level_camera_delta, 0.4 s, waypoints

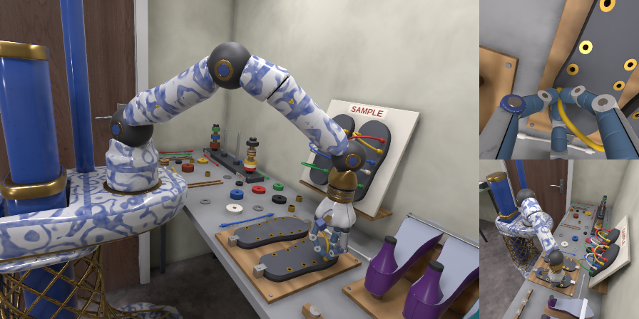R 258 396 567, 1 100 0, -34 0 94, 4, tips 0 -9 146, 9 4 145, -9 5 146. Base. Camera 451, 3 29 96, 100 -9 0

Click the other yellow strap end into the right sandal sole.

R499475502500500501516t500490501i507505501m493504500 B500500500
